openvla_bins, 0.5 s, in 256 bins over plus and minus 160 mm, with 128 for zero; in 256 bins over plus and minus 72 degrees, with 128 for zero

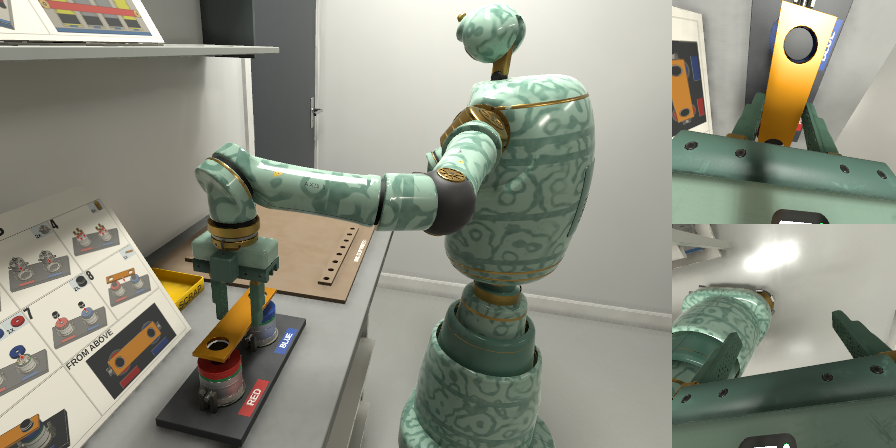R 340 -23 1529, -3 92 39, 22 -38 90, 110. L -144 133 636, -3 93 38, 97 12 -22, 45. Base. Camera 1331, 3 -92 -39

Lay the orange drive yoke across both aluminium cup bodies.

128 128 128 128 128 128 255 128 139 132 128 128 128 82 128 128 128
